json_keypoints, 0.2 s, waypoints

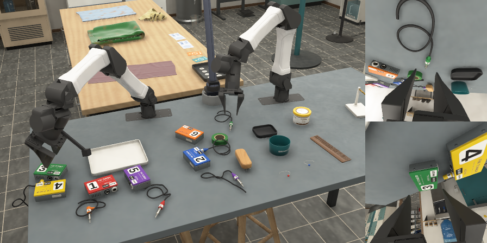R 403 -653 70, -16 -56 -81, 96 -28 0, 75. L 215 23 55, 49 -19 -85, 36 93 0, 45. Camera 1529 -363 831, -85 12 -51, 17 99 -4
{"right": {"points": [422.4, -586.3, 167.5, 357.7, -640.0, 69.7, 448.5, -666.6, 70.0]}, "left": {"points": [156.2, 45.7, 157.0, 226.5, 53.1, 54.8, 203.6, -7.2, 55.0]}}

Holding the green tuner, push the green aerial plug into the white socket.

{"right": {"points": [423.9, -597.5, 167.8, 357.9, -649.4, 69.9, 448.0, -678.4, 70.3]}, "left": {"points": [156.1, 45.9, 156.8, 226.4, 53.2, 54.7, 203.6, -6.9, 54.9]}}
